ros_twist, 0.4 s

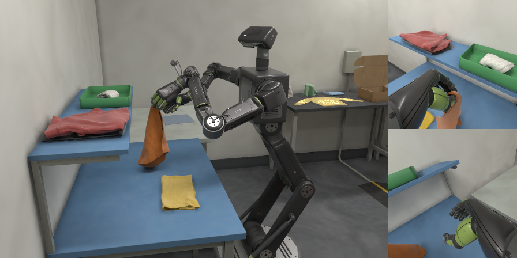R 483 -231 1071, 59 57 -57, 69 -72 0, 46, tips 15 16 124, 21 77 125, 4 77 125, -12 79 122, -28 80 109. L 565 45 1184, 49 -47 -73, -69 -73 0, 0, tips 15 -43 122, 21 -58 124, 4 -57 124, -13 -55 122, -28 -56 109. Base. Camera 624 1635 1574, -14 -94 -31, -99 16 -1

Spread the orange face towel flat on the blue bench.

right_twist: {linear: {x: -0.032, y: 0.090, z: -0.064}, angular: {x: 0.17, y: -0.20, z: -0.17}}
right_gripper: {position: 0.046}
right_thumb: {thumb_x: 0.000, thumb_y: 0.000, thumb_z: 0.000}
right_index: {index_x: 0.000, index_y: 0.000, index_z: 0.000}
right_middle: {middle_x: 0.000, middle_y: 0.000, middle_z: 0.000}
right_ring: {ring_x: 0.000, ring_y: 0.000, ring_z: 0.000}
right_little: {little_x: 0.000, little_y: 0.000, little_z: 0.000}
left_twist: {linear: {x: 0.014, y: -0.026, z: 0.067}, angular: {x: 0.26, y: 0.36, z: 0.28}}
left_gripper: {position: 0.000}
left_thumb: {thumb_x: 0.000, thumb_y: 0.000, thumb_z: 0.000}
left_index: {index_x: 0.000, index_y: 0.000, index_z: 0.000}
left_middle: {middle_x: 0.000, middle_y: 0.000, middle_z: 0.000}
left_ring: {ring_x: 0.000, ring_y: 0.000, ring_z: 0.000}
left_little: {little_x: 0.000, little_y: 0.000, little_z: 0.000}
cmd_vel: {linear: {x: 0.000, y: 0.000}, angular: {z: 0.000}}
